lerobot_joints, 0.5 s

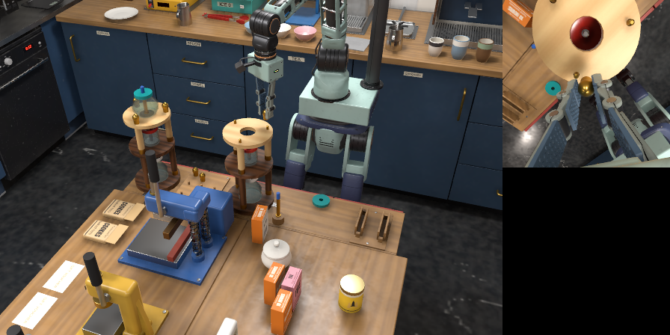R joints -9 12 -26 94 5 75 12, 469 -99 340, -1 -1 -100, -48 -88 1, 20. Torso joints 421. Base. Camera 1775 402 1172, -74 -31 -60, -37 93 -3
{"j1.pos": -9.3, "j2.pos": 12.4, "j3.pos": -25.7, "j4.pos": 94.3, "j5.pos": 5.0, "j6.pos": 74.8, "j7.pos": 11.5, "grip.pos": 14, "t1.pos": 421.5, "forward.pos": 0.0, "left.pos": 0.0, "turn_left.pos": 0.0}

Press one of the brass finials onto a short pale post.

{"j1.pos": -9.7, "j2.pos": 14.0, "j3.pos": -25.0, "j4.pos": 93.7, "j5.pos": 6.0, "j6.pos": 73.7, "j7.pos": 12.3, "grip.pos": 0, "t1.pos": 421.5, "forward.pos": -0.1, "left.pos": 0.2, "turn_left.pos": 0.0}
